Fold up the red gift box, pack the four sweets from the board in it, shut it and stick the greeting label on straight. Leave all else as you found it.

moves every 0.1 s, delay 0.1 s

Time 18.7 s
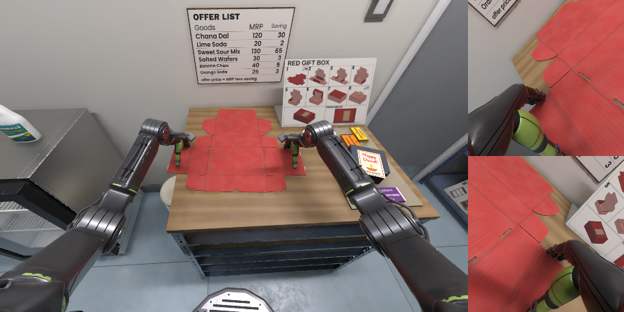C548 R560640375501600493492507599096t515488623i521606624m504608625r487607622l472604602e585598282 L447639377498600494486493401096t515512623i521394624m504393625r487393622l472396602e423604285 E503547

R502500467499499500500m500498501 L501500461498499500500
R502500467499498500500m500497501 L501500461498498500500i500501500m500501501
R502501466 L501500461
R503501466499499500500 L501500461499499499500
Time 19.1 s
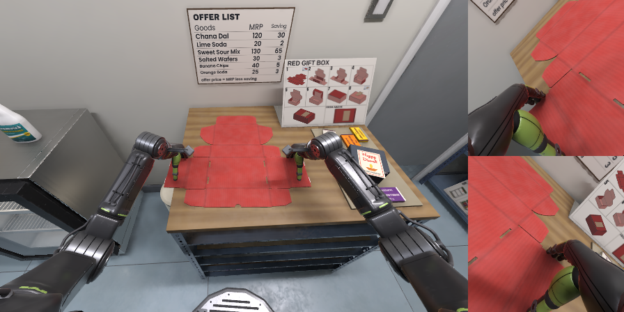C548 R560640361501600493491507599096t515488623i521606624m504607625r487607622l472604602e593602272 L448639361498600493489493401096t515512623i521394624m504393625r487393622l472396602e418611273 E503547

R503500467498498500500 L501500461499499499500
R502500467 L502500461499498500500i500501501m500502500
R502501467499499500500 L501500461i500500501
R502501466499499500500 L501500462499499500500
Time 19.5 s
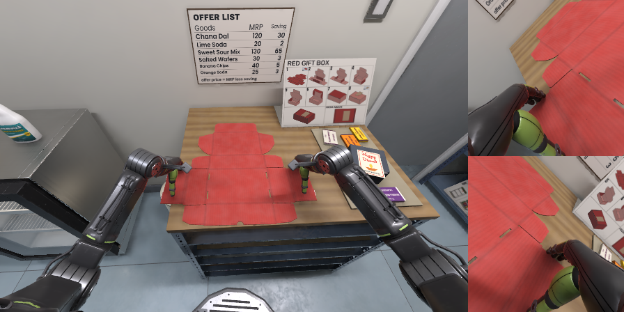C548 R561640347501600493488507599096t515488623i521606624m504607625r487607622l472604602e600605261 L448639345499600493491493401096t515512623i521395624m504393625r487393622l472396602e413616260 E503547

R502500466499499500500 L501500462499498500500
R502500467499499500500 L501500463i500499500
R502501472499499500500 L501500468499499500500i500498499
R502501478 L501500474
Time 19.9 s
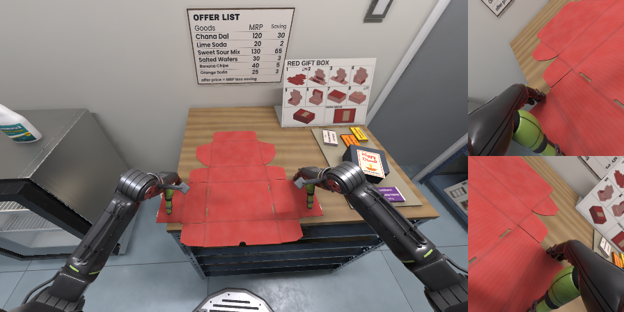C548 R562640333501600494487507599096t515488623i521606624m504606625r487607622l472604602e607605250 L449639329499600493493493400096t515512623i521395625m504394625r487393622l472396602e409618248 E503547

R501500482498499500500 L500500479499499500500
R501500485 L500500483
R501501486 L500500484
R501497487 L500496486499499500500m500502501
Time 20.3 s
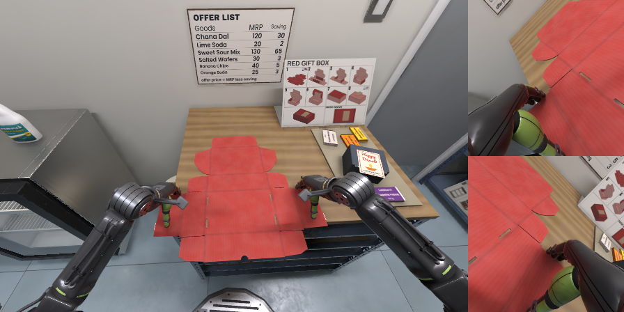C548 R562640325501600493485507599096t515488623i521606624m504606625r487607622l472604602e610604245 L449639319499600493494493400096t515512623i521394624m504393625r487393622l472396602e408618240 E503547

R501479494499500500500m500497500 L500478494i500501501
R500462503 L500462503m500501500
R500470505m500501500 L500471505m500499499
Rm500502500
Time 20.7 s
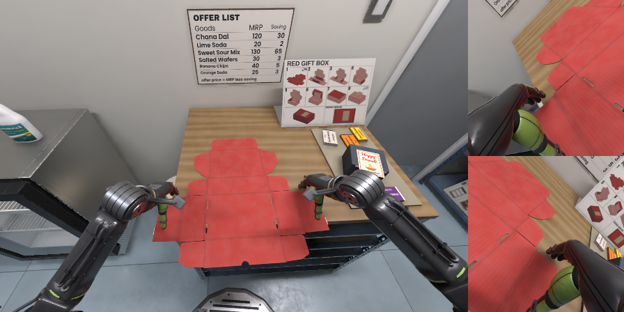C548 R562631323501600492485508599096t515488623i521606624m504604625r487607622l472604602e612601246 L449630317499600493495493400096t515512623i521394624m504395626r487393622l472396602e407617244 E503547

Rm500502500 L500498500
Lm500499500
hold
hold
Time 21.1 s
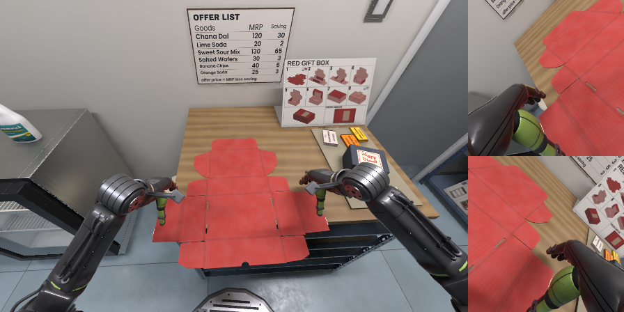C548 R562629323501600492485508599096t515488623i521606624m504606626r487607622l472604602e612601247 L449628317499600492495492400096t515512623i521395624m504394625r487393622l472396602e407617245 E503547

hold
L499499499
hold
hold
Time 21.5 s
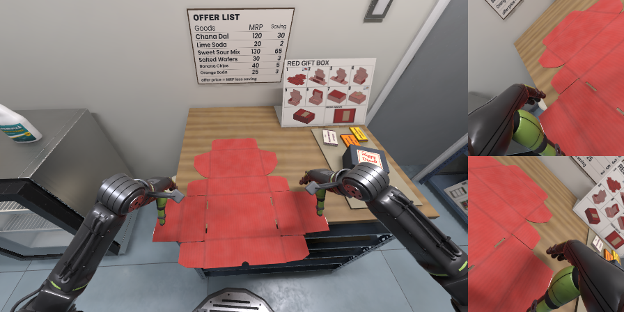C548 R562629323501600492485508599096t515488623i521606624m504606626r487607622l472604602e612601247 L449628317499600492495492400096t515512623i521395624m504394625r487393622l472396602e407617245 E503547

hold
hold
B499500504
B496500515
B492501530
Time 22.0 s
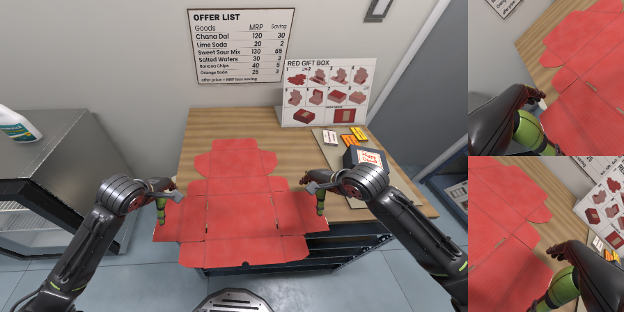C548 R562629323501600492485508599096t515488623i521606624m504606626r487607622l472604602e612601247 L449628317499600492495492400096t515512623i521395624m504394625r487393622l472396602e407617245 E503547

R499498498 B487501545
B484500557
B482500565
B481500568
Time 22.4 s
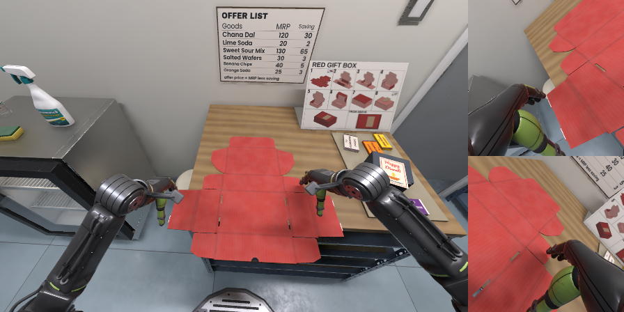C548 R562629323501600492485508599096t515488623i521606624m504606626r487607622l472604602e612601246 L449628316499600492495492400096t515512623i521395624m504394625r487393622l472396602e407617245 E503547

B481500567
B483500562
B486501553
B489501541
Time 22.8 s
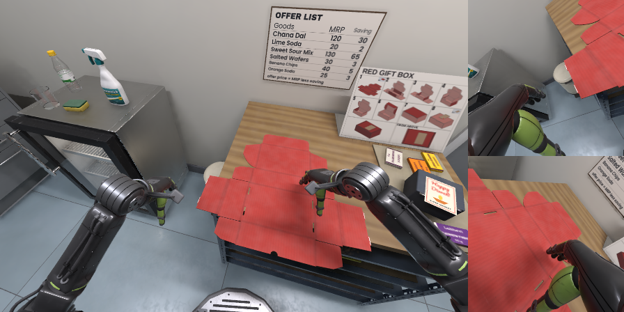C548 R562629324501600492485508599096t515488623i521606624m504606626r487607622l472604602e612601248 L449628317499600492495492400096t515512623i521395624m504394625r487393622l472396602e408617246 E503547

B493500526
B497500510
hold
hold
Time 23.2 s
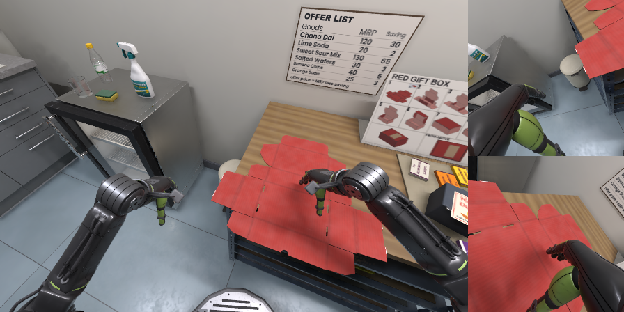C548 R562629324501600492485508599096t515488623i521606624m504606626r487607622l472604602e612601248 L449628317499600492495492400096t515512623i521395624m504394625r487393622l472396602e408617246 E503547

hold
hold
hold
E491502
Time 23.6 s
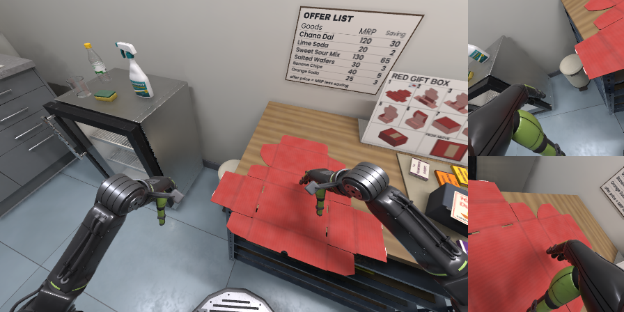C548 R562629323501600492485508599096t515488623i521606624m504606626r487607622l472604602e612601247 L449628317499600492495492400096t515512623i521395624m504394625r487393622l472396602e407617245 E503547

E468508
E437517
E411524
E403527
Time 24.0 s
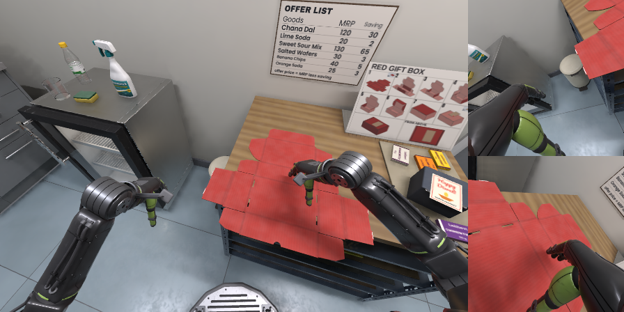C549 R551628331502600492474508596096t515488623i521606624m504606626r487607622l472604602e609600261 L439627311500600492506492401096t515512623i521395624m504394625r487393622l472396602e406616235 E497549

E416523
E447515
hold
hold
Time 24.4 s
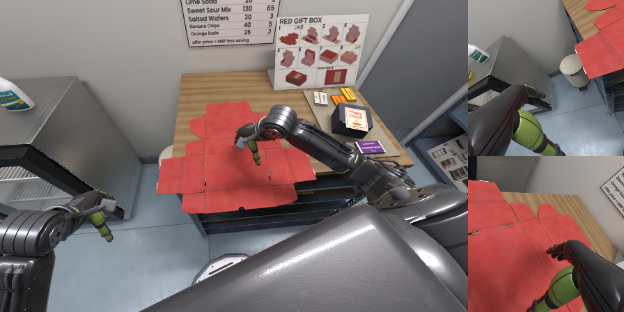C555 R510626343505600493441508580096t515488623i521606624m504606626r487607622l472604602e589598299 L413625285503600493542492410096t515512623i521395624m504394625r487393622l472396602e409614202 E475555

hold
hold
hold
hold
R502497507499502500500 L509497506502507503500t500496501i500507501m500506500r500505500l500503502
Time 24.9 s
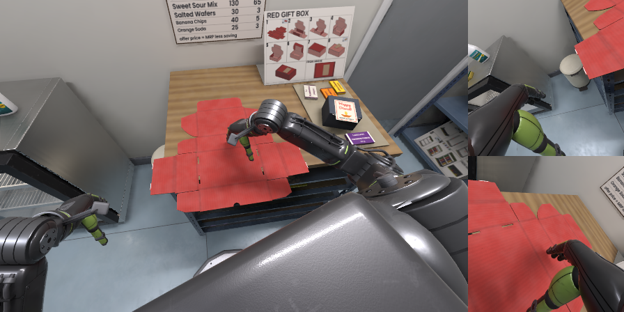C556 R506626344505600494438508578096t515488623i521606624m504606626r487607622l472604602e587597302 L411625282503600493545492411096t515512623i521395624m504394625r487393622l472396602e410614199 E474556

R504496516498504499500 L519496513504514505500i500508501
R505495520498505499500 L522495517505517506500t500494501i500507500m500506500r500505500l500503502
R505495519498505499500 L522495517505517506500t500493500i500505500m500506500r500505500l500504502
R505495519498505499500 L522495515505517506500t500494500i500505500m500506500r500505500
